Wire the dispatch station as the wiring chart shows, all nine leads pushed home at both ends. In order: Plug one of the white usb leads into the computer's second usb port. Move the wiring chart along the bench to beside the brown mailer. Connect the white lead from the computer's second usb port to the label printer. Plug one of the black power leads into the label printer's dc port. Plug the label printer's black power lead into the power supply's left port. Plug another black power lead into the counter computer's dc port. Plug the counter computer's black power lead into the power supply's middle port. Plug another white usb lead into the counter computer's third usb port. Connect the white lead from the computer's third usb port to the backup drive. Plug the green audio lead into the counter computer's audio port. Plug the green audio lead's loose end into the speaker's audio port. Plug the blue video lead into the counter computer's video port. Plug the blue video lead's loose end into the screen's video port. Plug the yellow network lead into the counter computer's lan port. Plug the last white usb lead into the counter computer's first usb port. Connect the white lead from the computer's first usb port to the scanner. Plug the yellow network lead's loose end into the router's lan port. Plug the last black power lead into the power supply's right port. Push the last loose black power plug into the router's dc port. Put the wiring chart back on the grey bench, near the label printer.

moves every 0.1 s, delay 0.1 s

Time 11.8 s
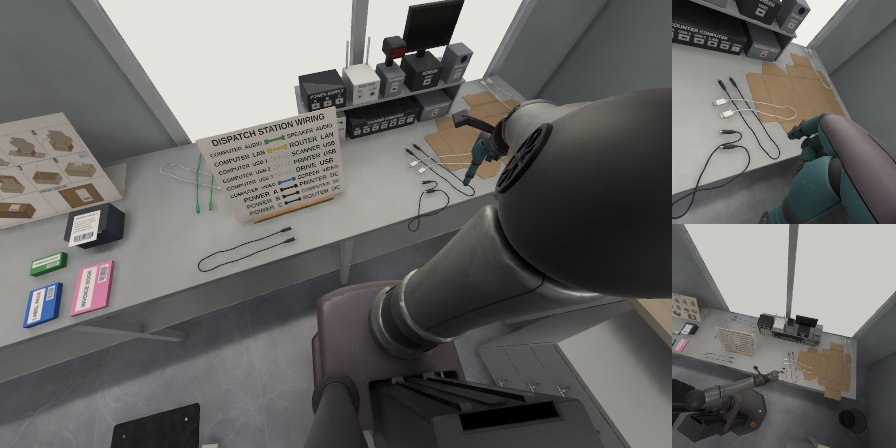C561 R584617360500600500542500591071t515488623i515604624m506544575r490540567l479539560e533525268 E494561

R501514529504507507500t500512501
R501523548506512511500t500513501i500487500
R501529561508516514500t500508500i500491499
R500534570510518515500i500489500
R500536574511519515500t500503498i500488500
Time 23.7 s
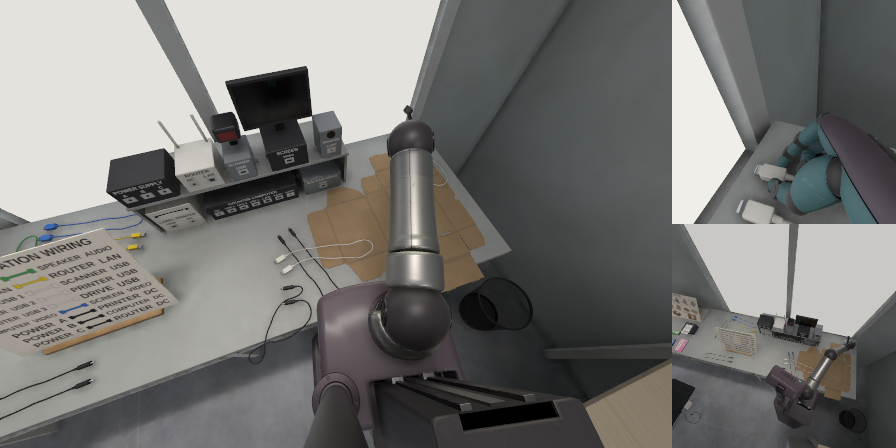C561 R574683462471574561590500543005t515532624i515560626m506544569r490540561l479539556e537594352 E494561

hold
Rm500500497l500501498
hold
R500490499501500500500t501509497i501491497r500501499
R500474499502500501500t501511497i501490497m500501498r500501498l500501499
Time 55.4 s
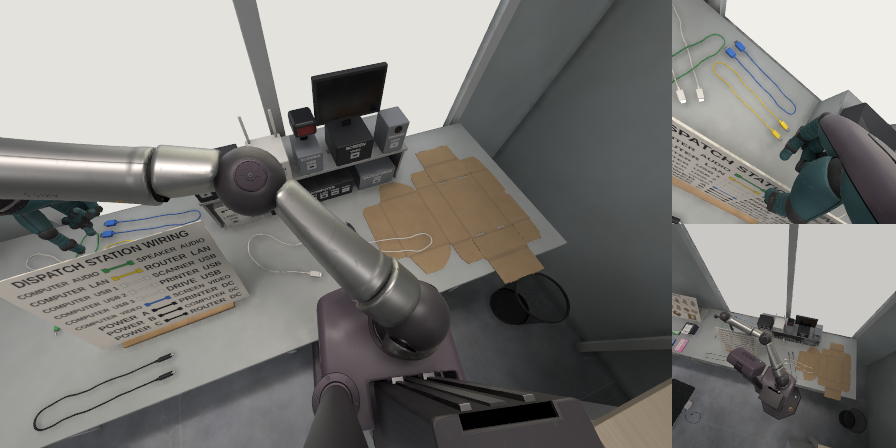C561 R376604300513594467466535587022t515521624i515572625m507544574r490540566l479539560e467568305 E494561

R506524491
R507533489
R507533488
R505524491
hold
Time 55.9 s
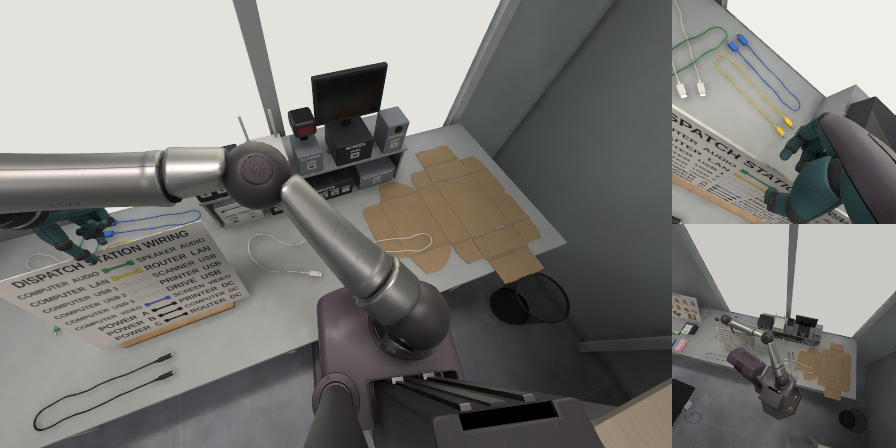C561 R377613297513594468466535587022t515521624i515572625m507544574r490540566l479539560e469570310 E494561

R503505497
Rt500504500i500495500
hold
Rt500504500i500495500
Rt500503500i500495500
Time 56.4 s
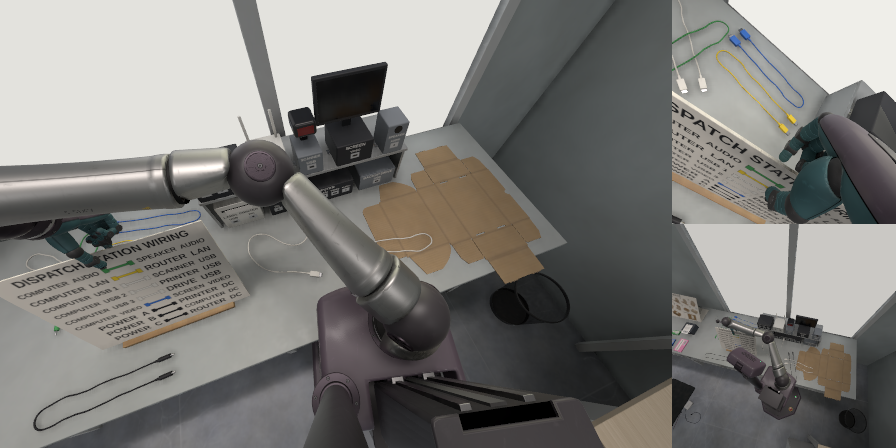C561 R378616296512594467466535587016t515525624i515568625m507544574r490540566l479539560e469570311 E494561

Rt500503500i500495500
Rt500503500i500495500
Rt500503500i500495500
Rt500503500i501495500
Rt500504500i501494500
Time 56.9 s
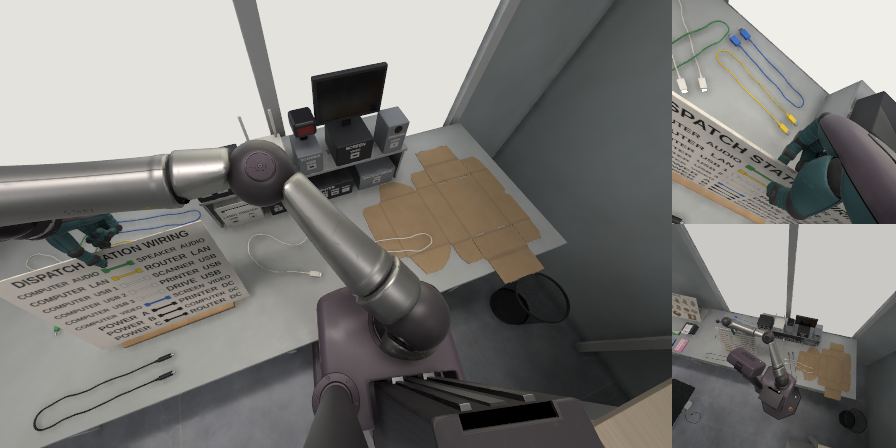C561 R378616296513594467466535587008t515529624i516560626m507544574r490540566l479539560e469570311 E494561

Rt500499500i501494500
Rt500499500i500498499
Rt500506498i501493497r500500499l500500499
Rt502517495i503484493m500500497r500500497l500500497
Rt503525491i505476489
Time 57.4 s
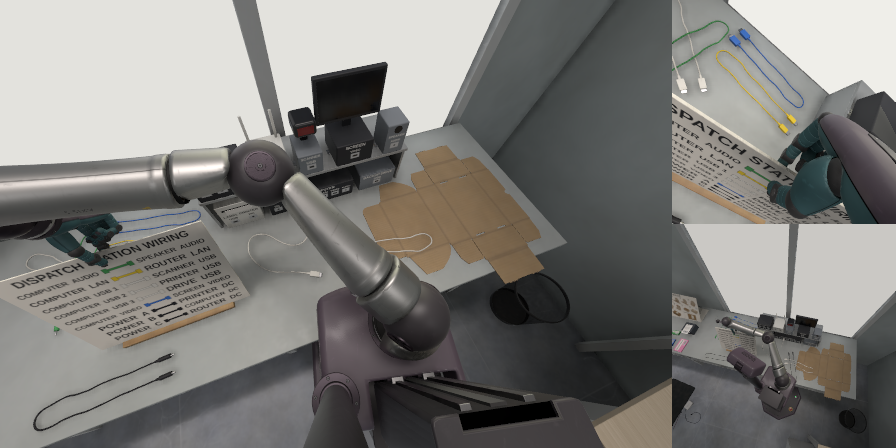C561 R378616296513594467466535587002t515533623i516555625m507544574r490540565l479539559e469570311 E494561

Rt502521491i504479489m500500497r500500497l501500497
Rm500500497r500500497l501501498
Rt502520491i504479489m500500497l501501498
Rt502520492m500500497r500500497l500500498
Rm500500497l500500498
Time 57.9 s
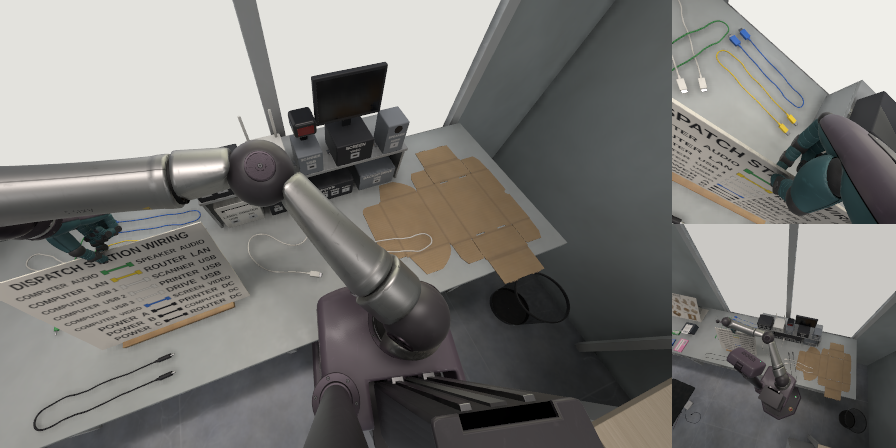C561 R378616296513594468466535587000t516538622i517551623m507544568r490540561l479540555e469570311 E494561

Rm500500497r500501497l500500498
hold
Rm500500497r500501498l500501498
hold
R502498496
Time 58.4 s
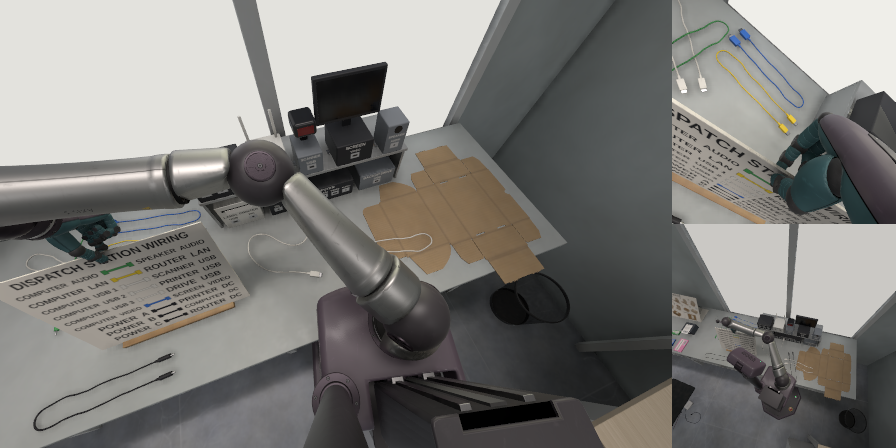C561 R378616296513594468466535587000t516538622i517551624m507544564r490541557l478541552e469570311 E494561

R507491484505499502500m500501499r499501499l500501499
R512482468511499504500
R518468452515499506500
R523456446516500506500r500502499
R532445458512500505500
